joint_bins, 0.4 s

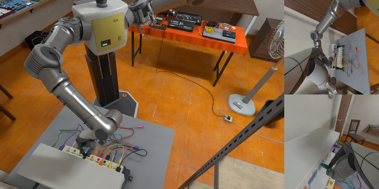R joints 94 54 -121 69 -89 90 -3, 645 -455 176, 26 -32 -91, -76 -65 1, 0, tips 17 39 134, 17 61 135, 7 48 68, -11 46 60. L joints 100 62 -41 134 105 -73 -2, 445 30 567, 50 0 -86, 13 99 8, 16, tips 16 -28 122, 17 -74 124, 7 -47 80, -11 -44 71. Torso joints 770. Base. Camera 998 -435 923, -50 42 -76, 60 80 4

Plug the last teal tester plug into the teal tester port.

127 128 128 125 128 127 125 1 128 128 128 128 128 128 128 128 128 128 128 128 128 128 128 128 128 128 128 41 128 128 128 128 128 128 128 128 128 128 128 128 128 128 128 128
